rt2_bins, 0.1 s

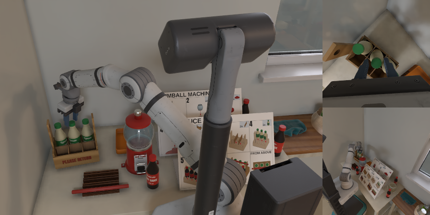R 689 390 183, 17 13 -98, 61 -79 0, 41. Base. Camera -440 413 943, 78 -32 -54, -37 -93 1

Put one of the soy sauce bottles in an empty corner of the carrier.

0 122 124 139 128 128 133 143 128 128 128
